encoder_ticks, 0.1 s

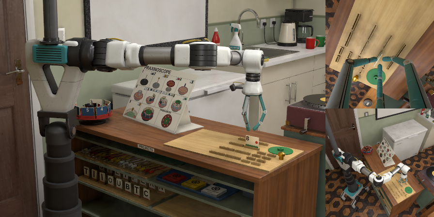R joints 73 103 -81 94 94 -80 15, 307 -743 920, 0 1 -100, 91 -41 0, 18, tips 0 -15 199, 13 8 199, -13 8 199. Torso joints 362. Base. Camera -1827 -902 1543, 94 24 -25, 24 -97 0
2884,3224,1123,3116,3115,1132,2219,18,0,-15,199,13,8,199,-13,8,199,362,0,0,2048

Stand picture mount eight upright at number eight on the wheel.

2868,3216,1098,3094,3114,1173,2219,18,0,-16,199,13,8,199,-12,9,199,362,0,0,2048
